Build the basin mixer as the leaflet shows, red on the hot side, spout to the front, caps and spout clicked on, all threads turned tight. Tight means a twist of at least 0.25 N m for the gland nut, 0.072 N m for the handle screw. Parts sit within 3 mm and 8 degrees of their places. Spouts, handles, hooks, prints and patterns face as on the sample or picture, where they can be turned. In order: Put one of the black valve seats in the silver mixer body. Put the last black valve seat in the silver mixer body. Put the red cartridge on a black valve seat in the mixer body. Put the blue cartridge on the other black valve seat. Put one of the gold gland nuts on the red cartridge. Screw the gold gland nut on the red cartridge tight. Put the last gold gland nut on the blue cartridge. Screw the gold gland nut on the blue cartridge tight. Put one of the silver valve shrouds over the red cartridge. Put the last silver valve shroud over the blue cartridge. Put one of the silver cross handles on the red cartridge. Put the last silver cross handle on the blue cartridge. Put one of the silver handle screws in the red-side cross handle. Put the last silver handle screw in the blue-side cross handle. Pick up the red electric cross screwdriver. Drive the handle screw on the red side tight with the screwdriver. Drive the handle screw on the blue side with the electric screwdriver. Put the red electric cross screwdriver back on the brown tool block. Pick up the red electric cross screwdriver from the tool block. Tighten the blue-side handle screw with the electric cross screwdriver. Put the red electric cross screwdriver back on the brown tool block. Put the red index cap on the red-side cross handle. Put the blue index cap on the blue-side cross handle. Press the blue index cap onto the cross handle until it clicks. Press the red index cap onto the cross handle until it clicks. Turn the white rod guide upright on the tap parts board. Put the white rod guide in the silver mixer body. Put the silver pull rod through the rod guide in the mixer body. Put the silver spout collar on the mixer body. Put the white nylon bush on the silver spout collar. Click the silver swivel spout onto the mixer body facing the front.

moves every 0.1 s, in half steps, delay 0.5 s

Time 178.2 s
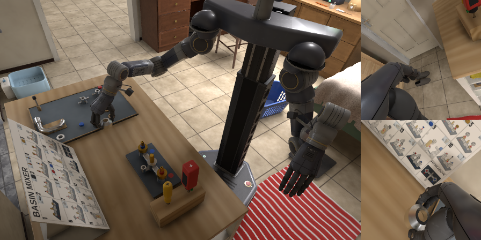C543 R429688437501600500433501426043t515517624i524575625m506575625r490542556l478542551e476667522 L596670362500600500564500577096t515512623i521394624m504394625r487393622l472396602e633686410

R579480431500488498500e482488440
R579480431500490500500e484484436
R579480433498488500500e487482433
R579480433498488500500e492480428
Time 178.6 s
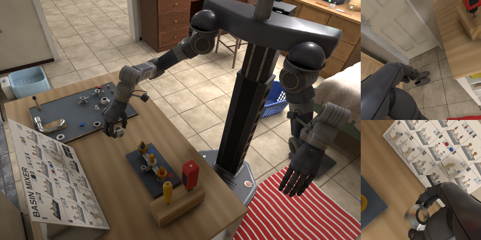C543 R446684422500600501441501420043t515517624i524575625m506575625r490542556l478542551e473666513 L596670362500600500564500577096t515512623i521394624m504394625r487393622l472396602e633686410

R579480431500490498500e495478423
R577482431500490498500e501476422
R575486434500490500500
R570494439498492500500
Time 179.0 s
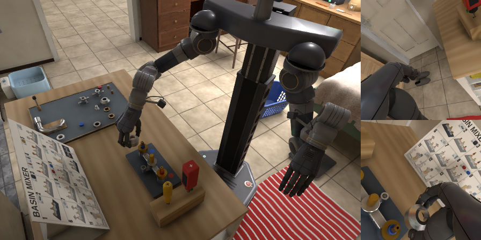C543 R463680406500600501448501415043t515517624i524575625m506575625r490542556l478542551e469662499 L596670362500600500564500577096t515512623i521394624m504394625r487393622l472396602e633686410

R560506450498492500500
R542518466
R521526483
R507524496500498500500
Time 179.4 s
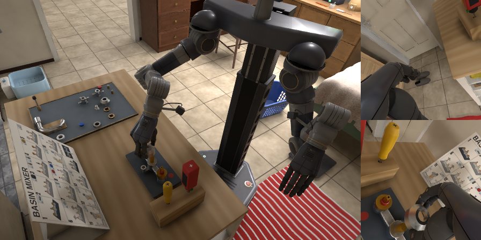C543 R480677391501600501455502411043t515517624i524575625m506575625r490542556l478542551e469657482 L596670361500600500564500577096t515512623i521394624m504394625r487393622l472396602e633686410

hold
hold
Rt500515497i499493499m500493498r500501500
hold
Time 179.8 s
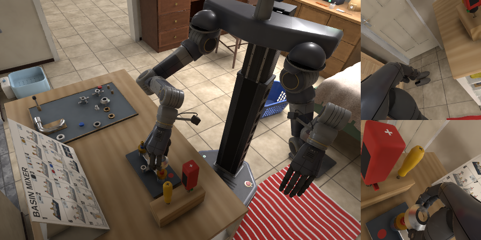C543 R489679382501600501458501409043t515517624i524575625m506575625r490542556l478542551e472657474 L596670361500600500564500577096t515512623i521394624m504394625r487393622l472396602e633686410

hold
hold
R499500504
hold
